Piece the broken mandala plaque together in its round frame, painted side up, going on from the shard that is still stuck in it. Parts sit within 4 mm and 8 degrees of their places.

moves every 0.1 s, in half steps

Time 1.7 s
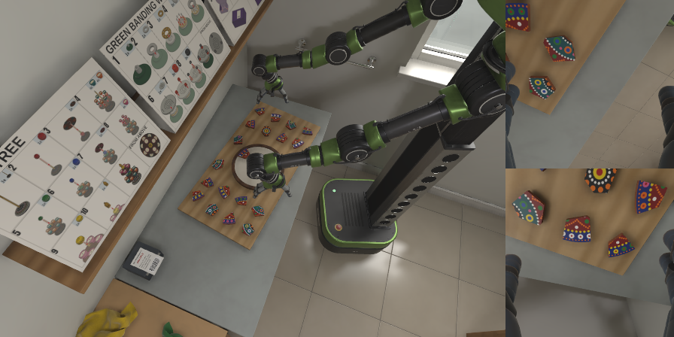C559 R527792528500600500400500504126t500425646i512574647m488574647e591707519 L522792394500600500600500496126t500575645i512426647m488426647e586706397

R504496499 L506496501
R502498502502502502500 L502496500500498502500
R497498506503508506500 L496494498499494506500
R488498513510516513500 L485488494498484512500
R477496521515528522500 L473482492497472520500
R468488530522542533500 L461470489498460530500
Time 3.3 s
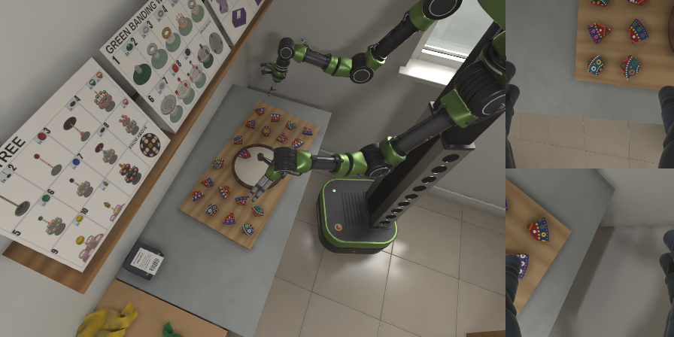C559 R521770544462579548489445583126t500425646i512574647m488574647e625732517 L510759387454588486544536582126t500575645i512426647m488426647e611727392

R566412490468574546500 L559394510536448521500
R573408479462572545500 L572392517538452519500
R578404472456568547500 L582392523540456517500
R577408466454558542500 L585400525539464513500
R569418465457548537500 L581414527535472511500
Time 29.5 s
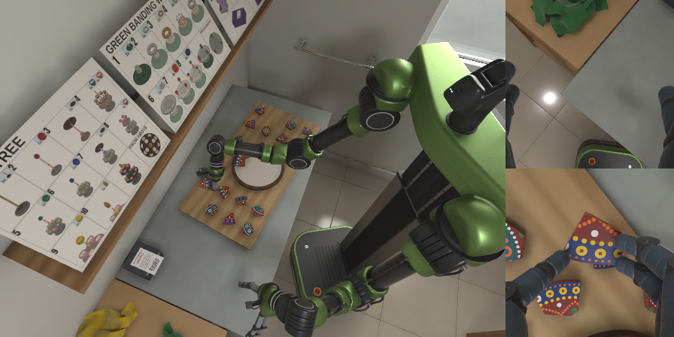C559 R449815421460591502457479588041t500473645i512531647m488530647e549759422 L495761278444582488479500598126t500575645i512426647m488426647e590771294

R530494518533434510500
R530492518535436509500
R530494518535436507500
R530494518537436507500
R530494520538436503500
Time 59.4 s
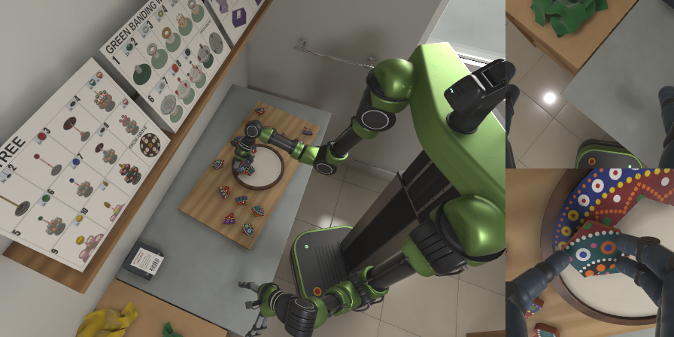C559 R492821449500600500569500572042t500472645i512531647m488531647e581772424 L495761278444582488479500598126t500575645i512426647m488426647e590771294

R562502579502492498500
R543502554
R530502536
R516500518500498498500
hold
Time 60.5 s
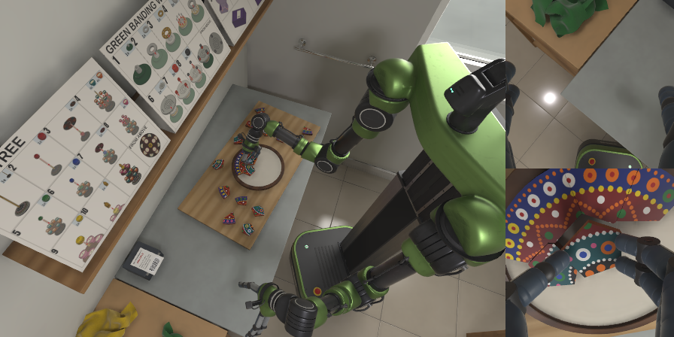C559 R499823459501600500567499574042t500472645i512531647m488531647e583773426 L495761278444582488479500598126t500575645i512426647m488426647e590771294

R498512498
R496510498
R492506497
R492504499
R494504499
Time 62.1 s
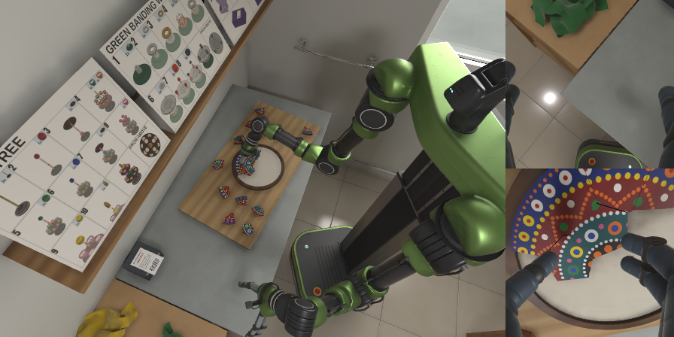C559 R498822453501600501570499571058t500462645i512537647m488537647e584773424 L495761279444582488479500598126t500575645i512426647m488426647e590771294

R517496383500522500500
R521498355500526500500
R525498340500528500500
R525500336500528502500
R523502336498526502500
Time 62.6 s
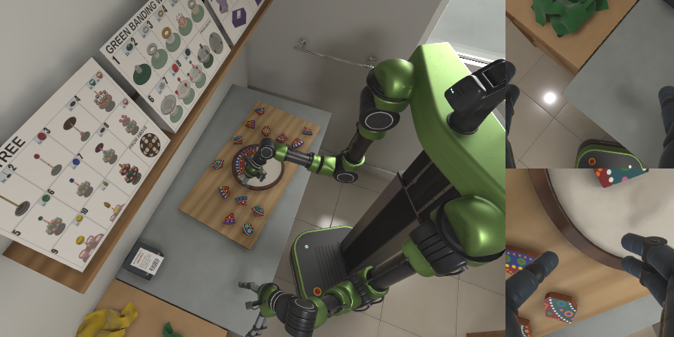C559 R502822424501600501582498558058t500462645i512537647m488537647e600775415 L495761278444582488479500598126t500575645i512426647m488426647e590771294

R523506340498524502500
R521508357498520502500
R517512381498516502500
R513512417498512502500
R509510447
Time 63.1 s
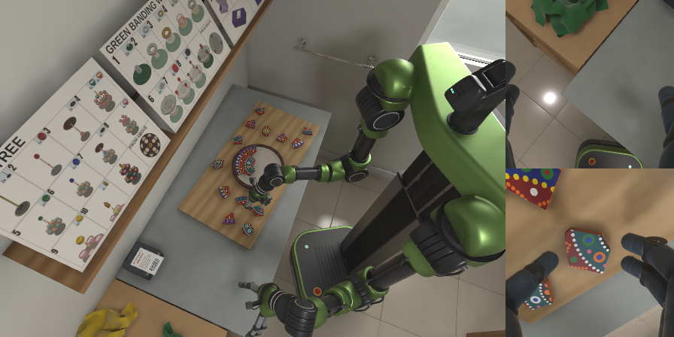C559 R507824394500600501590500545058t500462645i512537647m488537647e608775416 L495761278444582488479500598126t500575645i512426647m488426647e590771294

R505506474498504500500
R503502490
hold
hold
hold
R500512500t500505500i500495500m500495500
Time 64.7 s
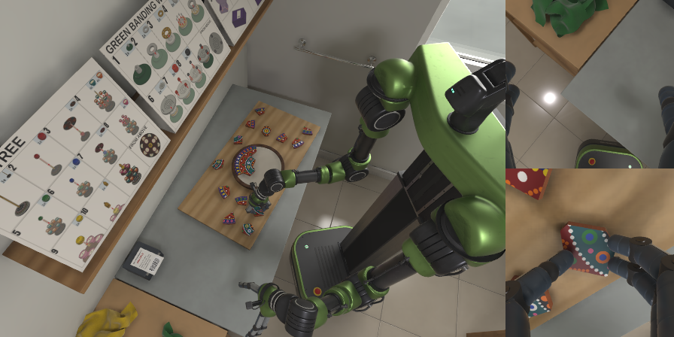C559 R507829392500600500590500544031t500477646i512525647m488524647e608775416 L495761278444582488479500598126t500575645i512426647m488426647e590771294

Rt500505500m500500499
Rt500502499i500497499m500497499
Rt500505498i500494499m500494498
Rt500508497i500491498m500491498
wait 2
R502492500
R502484500
R502474500
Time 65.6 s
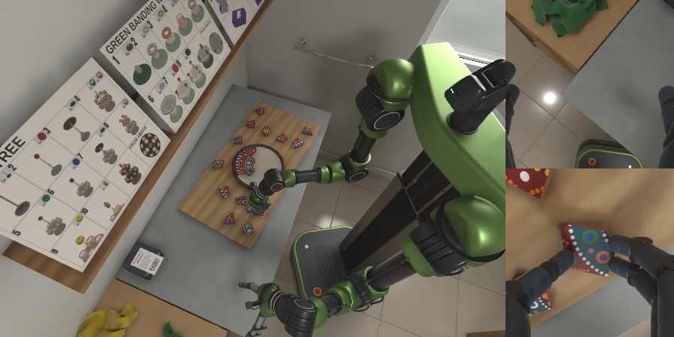C559 R507828392501600500590499544031t500477645i512525647m488524647e608775416 L495761278444582488479500598126t500575645i512426647m488426647e590771294

R502466502
R501462504499496504500
R501462506499492508500
R500466512498482514500
R501472520499472522500
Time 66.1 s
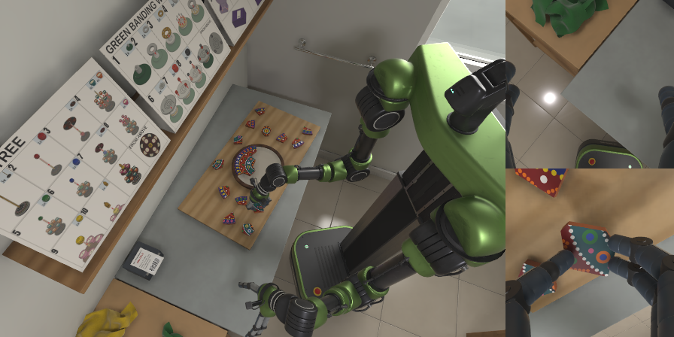C559 R507821393496600499588503548031t500477645i512525647m488524647e609775416 L495761278444582488479500598126t500575645i512426647m488426647e590771294

R500476530500458530500
R499478538503446539500
R499478542508442543500
R498480544514440546500
R498480544520442545500
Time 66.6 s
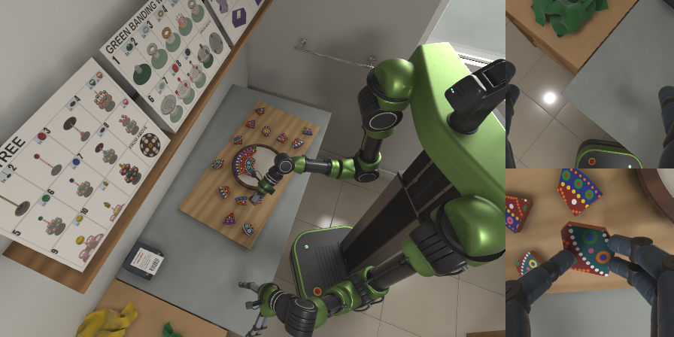C559 R506816400470595496560522577031t500477645i512525647m488524647e619773414 L495761278444582488479500598126t500575645i512426647m488426647e590771294

R498482544527442544500
R498484544531444540500
R498486546535444539500
R498488548542446534500
R500492548547446526500
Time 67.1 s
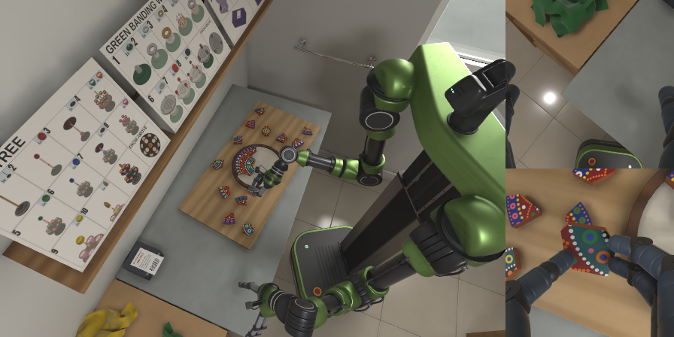C559 R504813411442581498512510599031t500477645i512525647m488524647e623772409 L495761278444582488479500598126t500575645i512426647m488426647e590771294

R499494550551446515500
R497496552554446507500
R497496552554446501500
R499498552555448497500
R501498553555448493500
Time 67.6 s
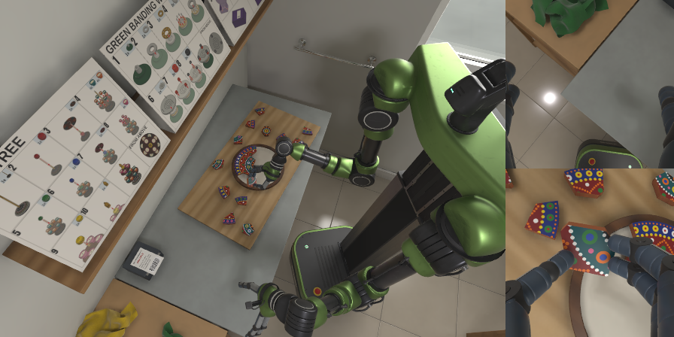C559 R503812423437577505471471591031t500477645i512525647m488524647e616774410 L495761278444582488479500598126t500575645i512426647m488426647e590771294

R501498553556448491500
R503498553554448491500
R503498553554448491500
R505500551554448489500
R505498551554448487500
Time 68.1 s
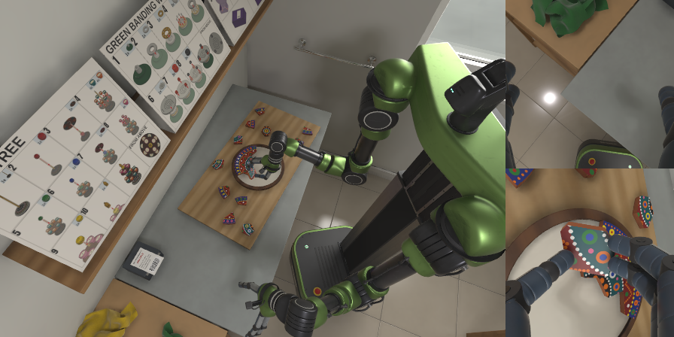C559 R503812434438577512439443554031t500477645i512525647m488524647e609775412 L495761278444582488479500598126t500575645i512426647m488426647e590771294

R506498549554448487500
R506498549554448485500
R508498549553448483500
R510500550551448480500
R510502548546446474500
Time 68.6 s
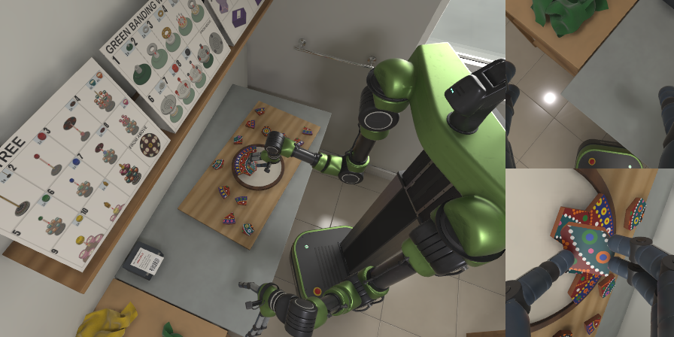C559 R504812445441579518420440501031t500477645i512525647m488524647e605775413 L495761278444582488479500598126t500575645i512426647m488426647e590771294

R508504547541446467500
R508506545535446460500
R506510545528446457500
R506512543522446454500
R508514543516444452500
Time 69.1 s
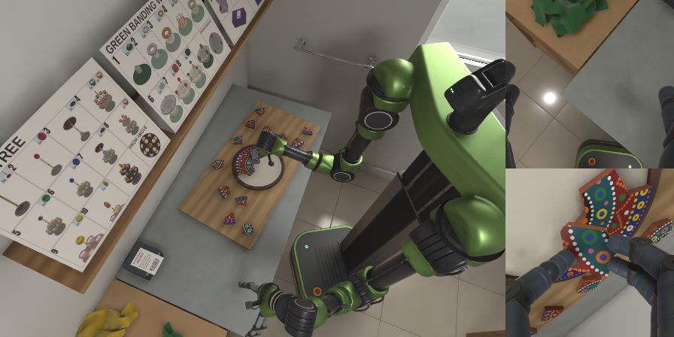C559 R506815455459590516416470454031t500477645i512525647m488524647e597775416 L495761278444582488479500598126t500575645i512426647m488426647e590771294

R509514541510442451500
R507516539504440452500
R507516539500440456500
R507518539495440459500
R508518535492446465500
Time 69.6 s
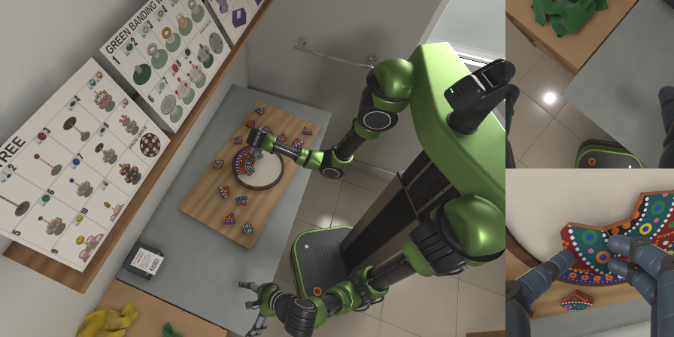C559 R507819464487599505440496420031t500477645i512525647m488524647e587774419 L495761278444582488479500598126t500575645i512426647m488426647e590771294

R506516529492456471500
R506512519493470479500
R505506511494480487500
R503502506497490494500
hold
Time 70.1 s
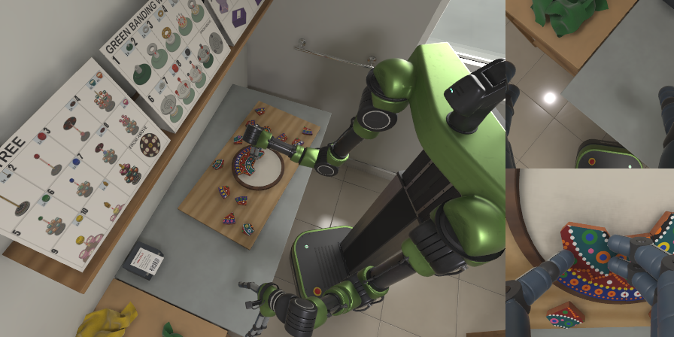C559 R508821468500600499456499410031t500477645i512525647m488524647e582773422 L495761278444582488479500598126t500575645i512426647m488426647e590771294

hold
hold
R504504499
R504512499500502500500
R504516501
R502516500
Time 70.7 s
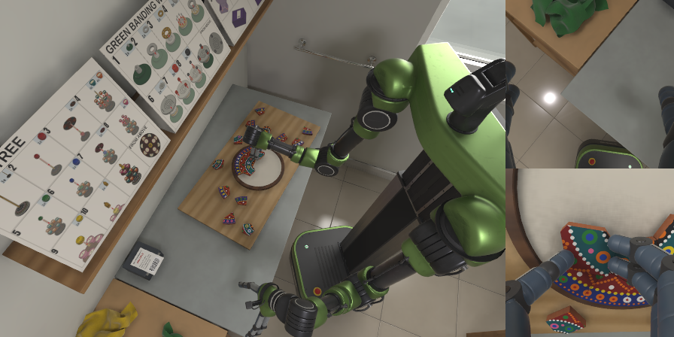C559 R509823468500600499455499411031t500477645i512525647m488524647e582773422 L495761278444582488479500598126t500575645i512426647m488426647e590771294

R500512500
R500510500
R498506500
R498504500
R498502500
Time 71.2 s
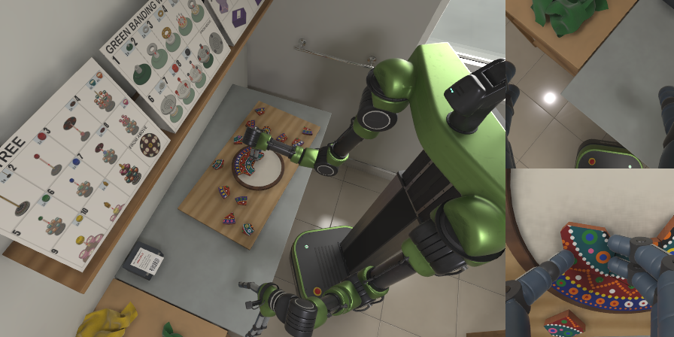C559 R508826468500600499455499411031t500477645i512525647m488524647e581773422 L495761278444582488479500598126t500575645i512426647m488426647e590771294

R500502500
hold
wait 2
R502496500t500506498i500494499m500494498
R502494500t500497500i500502500m500502500
R502486500t500487500i500510500m500511500
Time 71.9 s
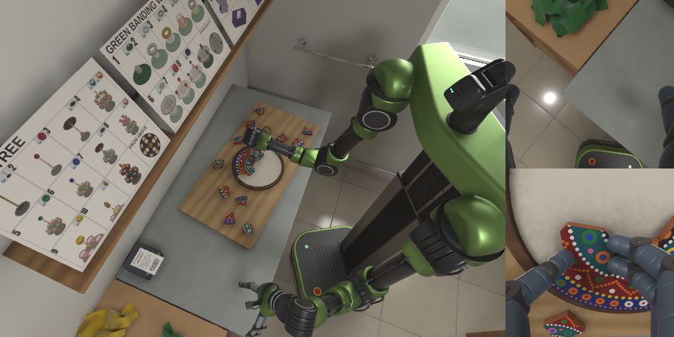C559 R508825468500600499455499411032t500476645i512525647m488525647e581773422 L495761278444582488479500598126t500575645i512426647m488426647e590771294

R504482501t500484500i500514500m500514500
R505478509500504500500
R510480519500510500500
R515486542500520500500
R522492565500530500500
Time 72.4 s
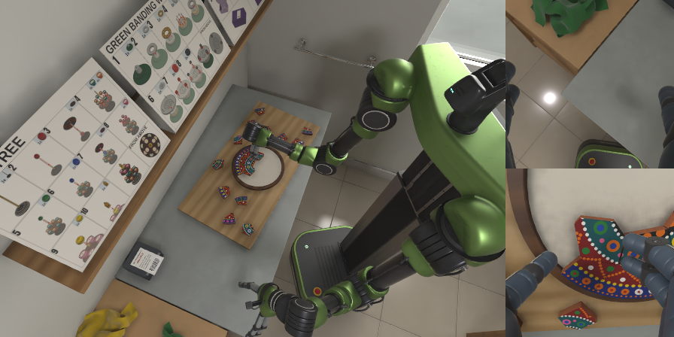C559 R509822472500600499449499414060t500461645i512538647m488538647e580772423 L495761278444582488479500598126t500575645i512426647m488426647e590771294

R530496597500544500500
R537498620500554500500
R543502633500558500500
R545504633502556500500
R541508616502550500500
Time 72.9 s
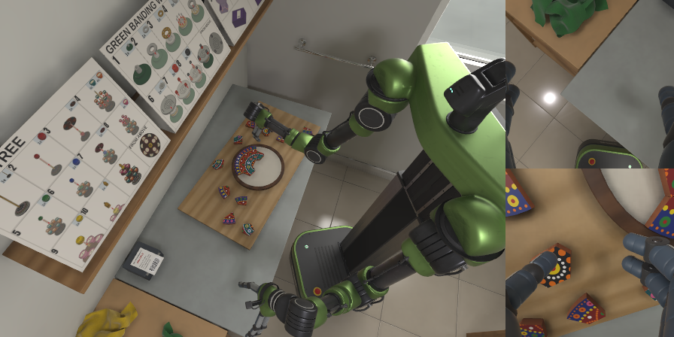C559 R517822499499600499419499441060t500461645i512538647m488538647e573768435 L495761279444582488479500598126t500575645i512426647m488426647e590771294

R534510595502540500500
R523510568500528500500
R516506544502518500500
R509502521
hold
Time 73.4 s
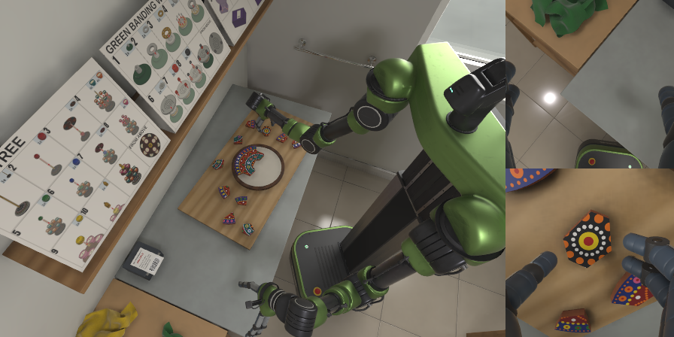C559 R521824511499600500410499456060t500461645i512538647m488538647e569764445 L495761279444582488479500598126t500575645i512426647m488426647e590771294

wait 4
R500498498
hold
hold
R502512498t500505500i500495500m500495500
R504524497
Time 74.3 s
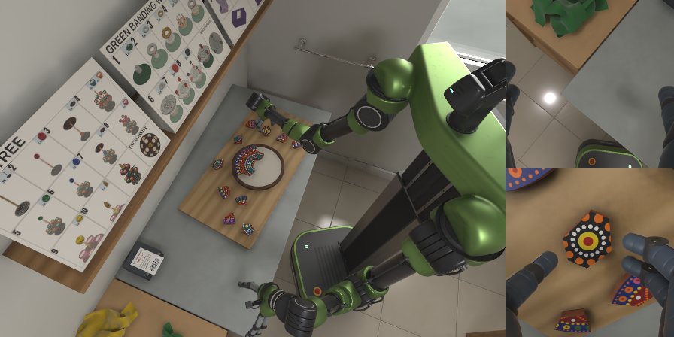C559 R520825511499600500410499456059t500461645i512538647m488537647e569764444 L495761279444582488479500598126t500575645i512426647m488426647e590771294

R504528497t500505500i500495500m500495500
R504522499500500500500t500505500i500495500m500495500
Rt500505500i500495500m500495500
R502504500t500505500i500495500m500495500
Rt500505500i500495500m500495500
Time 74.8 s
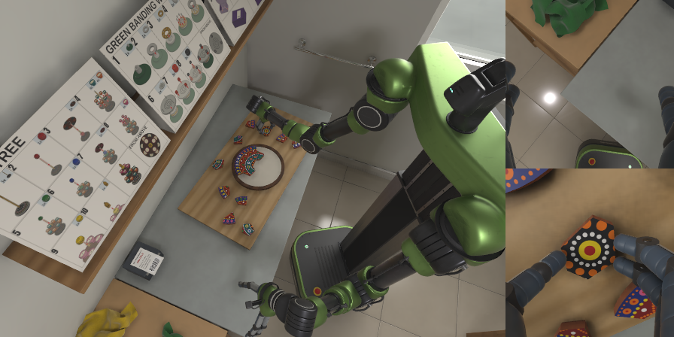C559 R521830511499600500410499456043t500469645i512530647m488530647e568764445 L495761279444582488479500598126t500575645i512426647m488426647e590771294

Rt500505500i500495500m500495500
Rt500505500i500495500m500495500
Rt500505500i500495500m500494500
R502500498t500505500i500495500m500494500
Rt500500501i500498500m500499500
Rt500503499i500497499m500497499
Rt500507498i500495498m500494498
Rt500509497i500493498m500492498
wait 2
R502494498
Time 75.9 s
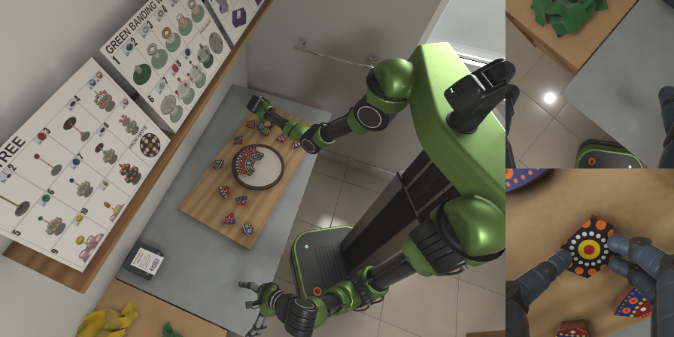C559 R521829511499600500410499456033t500475646i512524647m488525647e568764445 L495761278444582488479500598126t500575645i512426647m488426647e590771294

R502484498
R502474498
R502464498
R502462496502504502500
R501460492505508505500
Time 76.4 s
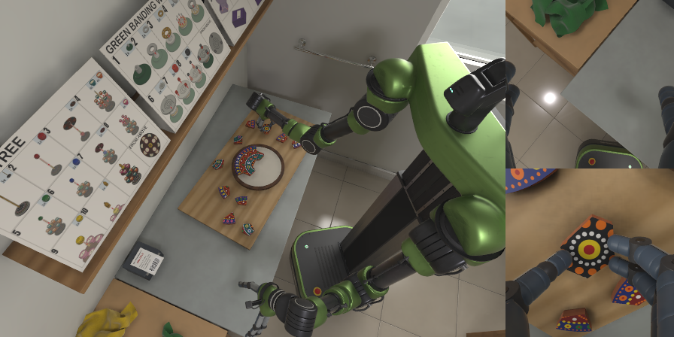C559 R521823511499600501410499457033t500475646i512524647m488525647e569764444 L495760279444582488479500598126t500575645i512426647m488426647e590771294

R502464486513518512500
R501468480518528516500
R498472471523540527500
R497474463526548536500
R497476459525554544500
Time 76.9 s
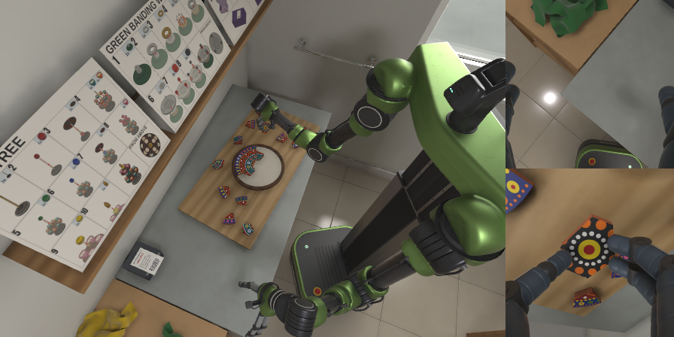C559 R520817506483597518403486480033t500475646i512524647m488525647e576769437 L495761279444582488479500598126t500575645i512426647m488426647e590771294

R499478458522556547500
R497480457518556551500
R497482457513554552500
R496484457505554553500
R496486455495554552500
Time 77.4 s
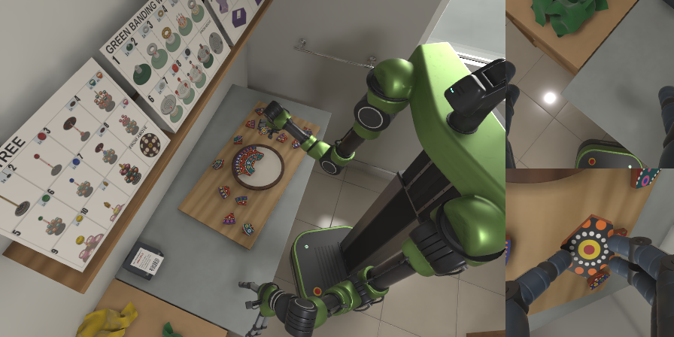C559 R518813498462584538412454513033t500475646i512524647m488525647e589774424 L495761278444582488479500598126t500575645i512426647m488426647e590771294

R494490455484554548500
R494494453474556545500
R492496453467556540500
R492498453461556537500
R492498453459554537500
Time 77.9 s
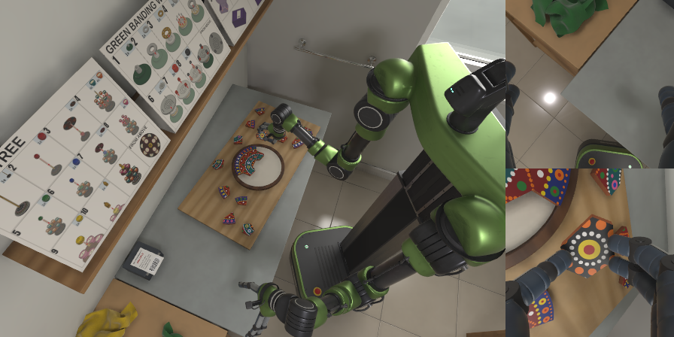C559 R516812487453578541450438560033t500475646i512524647m488525647e597775418 L495761278444582488479500598126t500575645i512426647m488426647e590771294

R492500453459554537500
R492498453459554535500
R492498453457554535500
R492498453457554535500
R492500453455554533500
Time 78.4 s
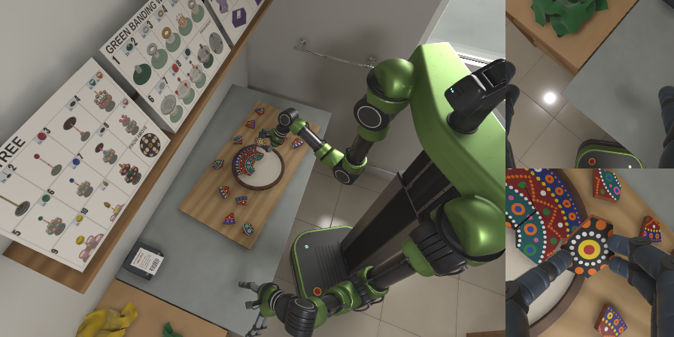C559 R514812476449578537496455589033t500475646i512524647m488525647e602775413 L495761278444582488479500598126t500575645i512426647m488426647e590771294

R492500453456554531500
R492500453454554528500
R492502453451554520500
R490504454448554509500
R489508458448552497500
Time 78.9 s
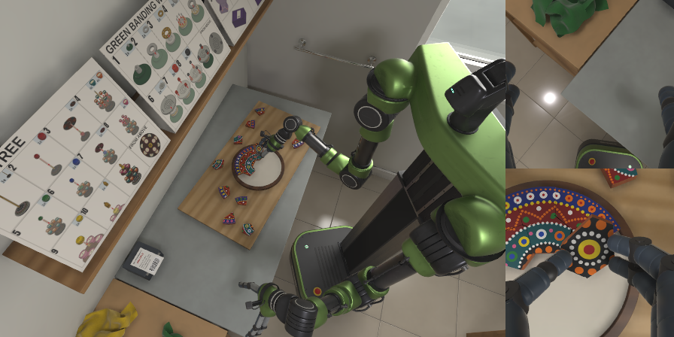C559 R512813466452583528539491592033t500475645i512524647m488525647e608774407 L495761278444582488479500598126t500575645i512426647m488426647e590771294

R489514460447552485500
R489518462451552477500
R489518464453552472500
R489520464458554466500
R489520464462554463500
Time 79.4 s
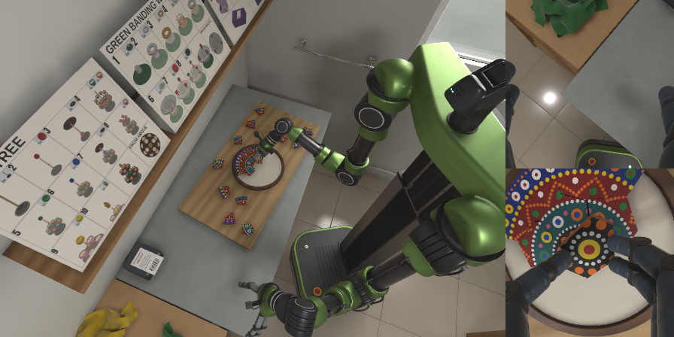C559 R510817458475596513569508572033t500475645i512524647m488525647e604775412 L495761278444582488479500598126t500575645i512426647m488426647e590771294

R490520468470548466500
R493518475480540471500
R496514483487528478500
R500510488492518485500
hold
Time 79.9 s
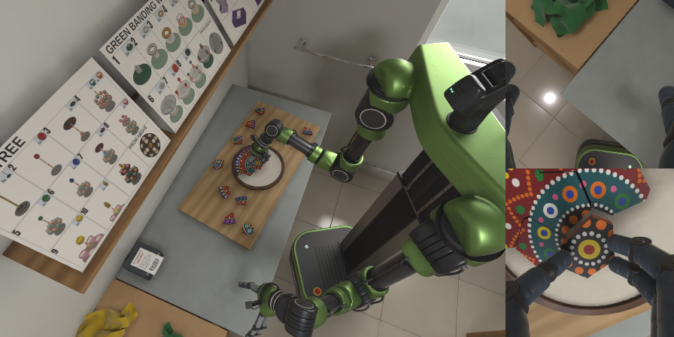C559 R509821452500600501588500548033t500475645i512524647m488525647e599775416 L495761278444582488479500598126t500575645i512426647m488426647e590771294

hold
hold
R502498500500500500500
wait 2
R504504501
R506508503
R506514503
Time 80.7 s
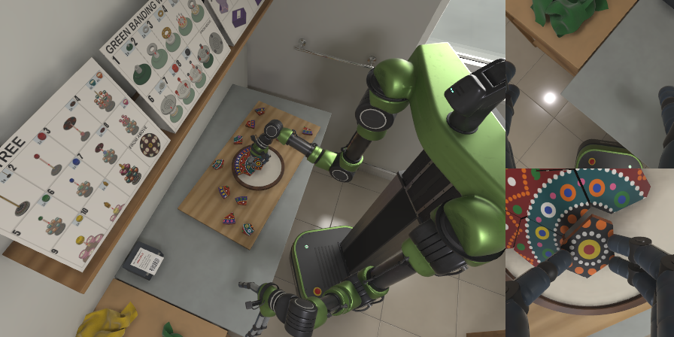C559 R509822452500600500588500547033t500475645i512524647m488525647e598775416 L495761278444582488479500598126t500575645i512426647m488426647e590771294

R504516502500498500500
R502514500
R500510502
R498506504500500500500
R498504504
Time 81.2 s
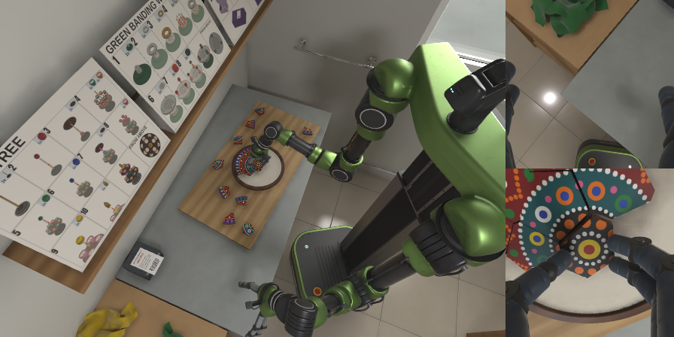C559 R509825453500600500588499548033t500475645i512524647m488525647e598775416 L495761278444582488479500598126t500575645i512426647m488426647e590771294

R498504502
hold
hold
hold
R502496500m500493498
R502492500t500504499i500498499m500497499
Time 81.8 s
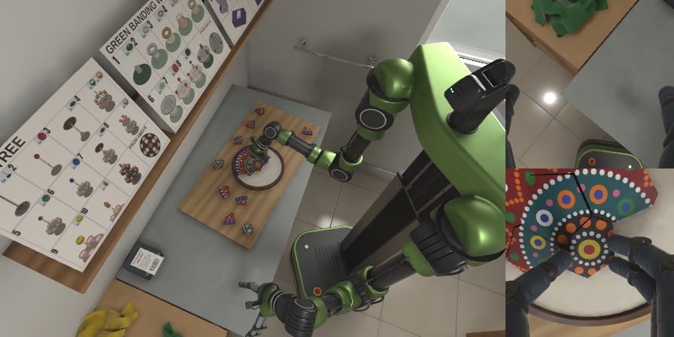C559 R508826453501600500588499548033t500475645i512524647m488525647e598775417 L495761278444582488479500598126t500575645i512426647m488426647e590771294

R502486500t500494500i500507500m500506500
R504482501500502500500t500487500i500513500m500512500
R511480506500506500500t500486500i500513500m500513500
R523482513500512500500t500491500
R545488528500526500500
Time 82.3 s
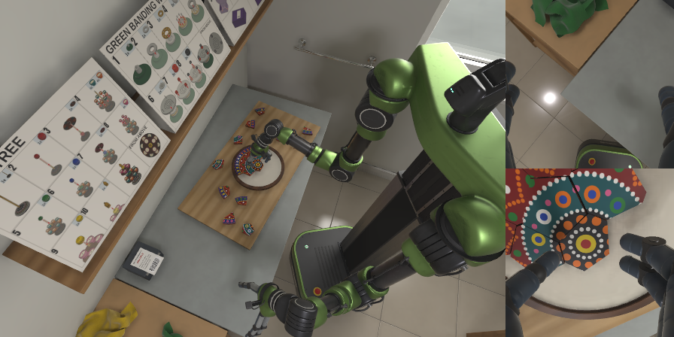C559 R510822454500600500589500545057t500462645i512537647m488536647e598775416 L495761278444582488479500598126t500575645i512426647m488426647e590771294

R567494543500542500500
R595496563500560500500
R617498576500576500500
R630498584500588500500
R636500586500592498500
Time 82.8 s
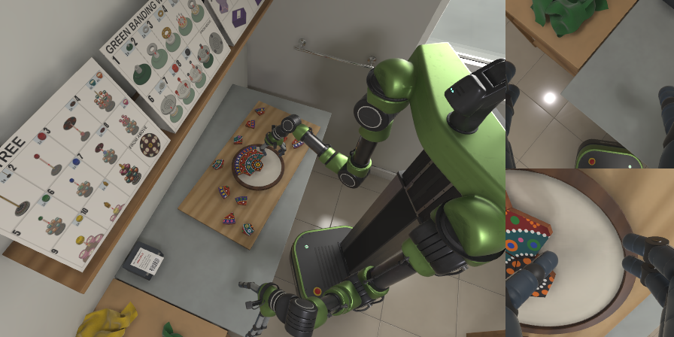C559 R530822468500600499600500501059t500461645i512538647m488538647e608774407 L495761278444582488479500598126t500575645i512426647m488426647e590771294

R636502586502596498500
R632506586502594498500
R617510574502584498500
R597512563502570498500
R571512546502550496500
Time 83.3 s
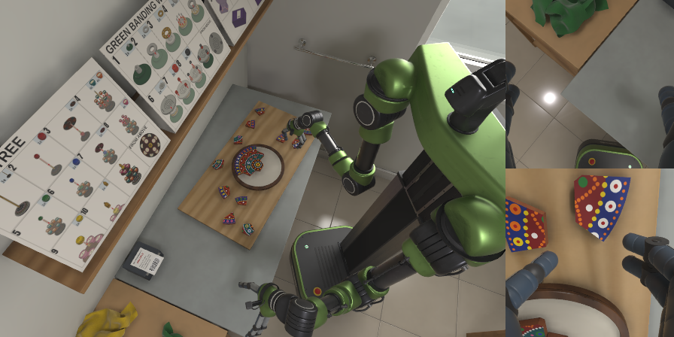C559 R556823485499600499580500439059t500461645i512538647m488538647e609773398 L495761278444582488479500598126t500575645i512426647m488426647e590771294

R546510530502534498500
R524506515
hold
R504500502500502498500
hold
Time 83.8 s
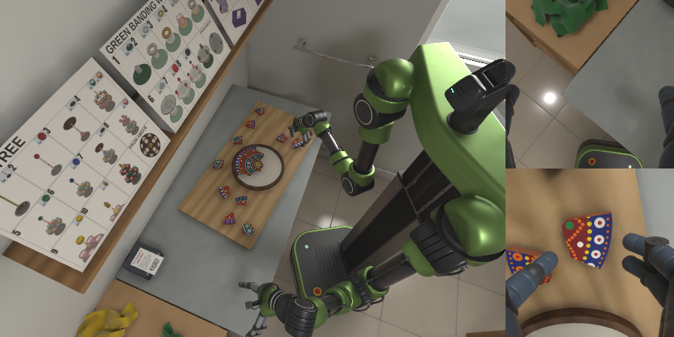C559 R561824489500600500569500428059t500461645i512538647m488538647e608773398 L495761278444582488479500598126t500575645i512426647m488426647e590771294

hold
R504512501t500504500i500496500m500496500
R504524502t500505500i500495500m500495500
R504530502t500505500i500495500m500495500
R502524502t500505500i500495500m500495500
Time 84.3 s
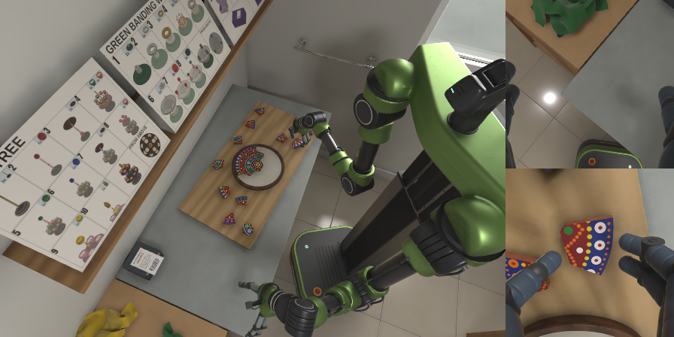C559 R562828490501600499569499428051t500465646i512534647m488534647e608773398 L495761278444582488479500598126t500575645i512426647m488426647e590771294

R502514500t500505500i500495500m500494500
R502506500t500505500i500495500m500494500
Rt500505500i500495500m500494500
Rt500505500i500495500m500494500
Rt500505500i500495500m500494500
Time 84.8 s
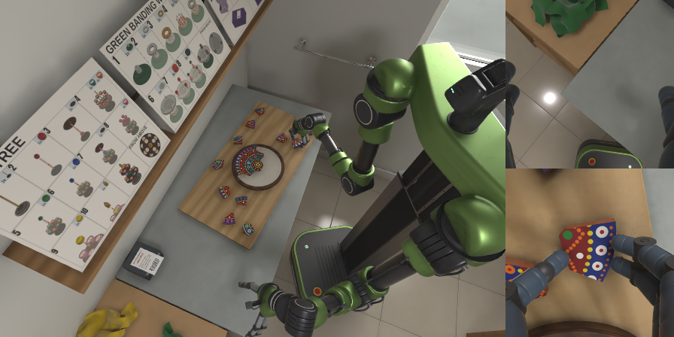C559 R562829490500600500569499428037t500472646i512527647m488526647e608773398 L495761278444582488479500598126t500575645i512426647m488426647e590771294

Rt500505500i500495500m500494500
Rt500505500i500495500m500494500
Rt500505500i500499500m500494500
Rt500502499i500498499m500497499
Rt500505498i500495498m500495498
Rt500509497i500493498m500492497
Ri500492498
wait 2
R502494500
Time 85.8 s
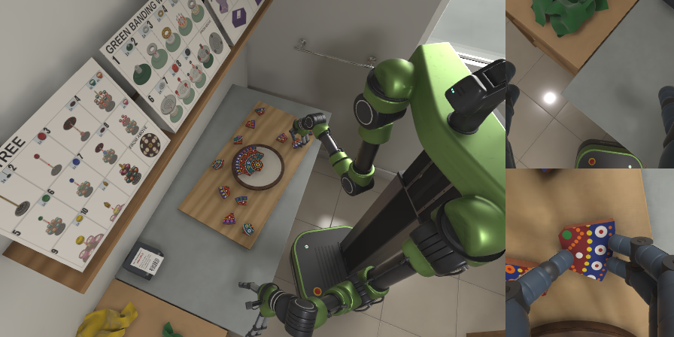C559 R562829490501600500569499428031t500476646i512525647m488522647e608773398 L495761278444582488479500598126t500575645i512426647m488426647e590771294

R502486500
R502474500
R500466500
R498464498500496500500
R494466497500488500500
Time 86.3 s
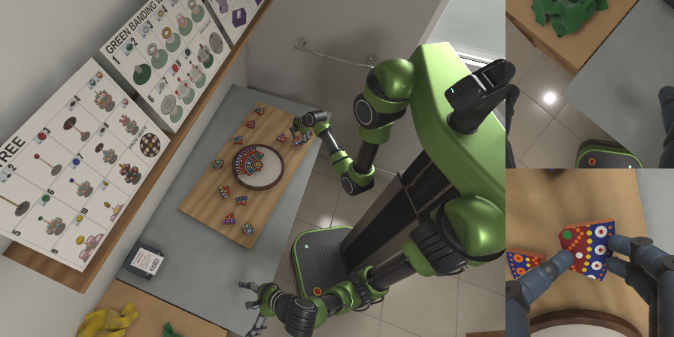C559 R562824490501600500570499429031t500476646i512525647m488522647e608773398 L495761278444582488479500598126t500575645i512426647m488426647e590771294

R487472494500476500500
R477480489500466500500
R466490483500452502500
R458496480500440502500
R454498478498432502500
